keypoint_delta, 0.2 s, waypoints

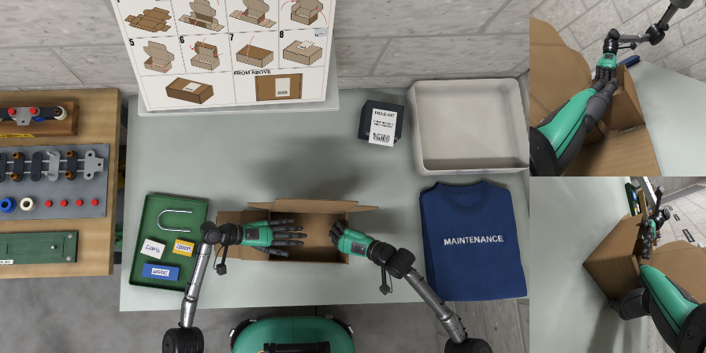R 243 1190 67, -4 85 53, -100 -4 0, 7, tips 19 38 122, 21 60 123, 4 60 123, -12 60 121, -28 63 109. L 31 1199 28, 46 87 -15, -88 45 -12, 30, tips 55 -103 75, 26 -143 96, 5 -153 102, -17 -145 97, -41 -129 77. Base. Camera 1211, 0 98 20, 100 0 0

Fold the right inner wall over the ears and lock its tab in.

R502520497499494509490493507t501498500i500501500m500501500r500501500l500502500 L500504502505498499497502498t500500499i500500500m500500500r500500500l499499496 B500500500
